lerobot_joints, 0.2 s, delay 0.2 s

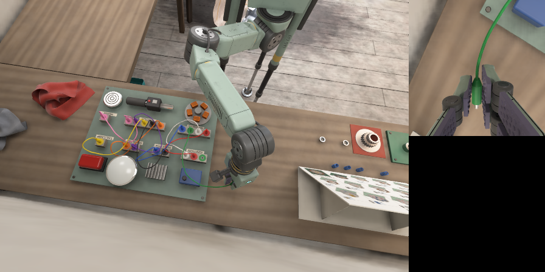R joints 51 110 -82 78 -77 91 91, 834 -89 132, 19 1 -98, -86 -48 -18, 11. Torso joints 566. Base. Camera 932 -192 772, -35 -1 -94, -12 99 4
{"j1.pos": 50.8, "j2.pos": 110.0, "j3.pos": -82.5, "j4.pos": 77.7, "j5.pos": -76.6, "j6.pos": 91.0, "j7.pos": 91.0, "grip.pos": 9, "t1.pos": 566.2, "forward.pos": 0.0, "left.pos": 0.0, "turn_left.pos": 0.0}

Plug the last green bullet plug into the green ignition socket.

{"j1.pos": 65.8, "j2.pos": 107.6, "j3.pos": -69.6, "j4.pos": 93.9, "j5.pos": -86.4, "j6.pos": 84.2, "j7.pos": 72.7, "grip.pos": 7, "t1.pos": 566.3, "forward.pos": 0.1, "left.pos": -0.1, "turn_left.pos": 0.0}
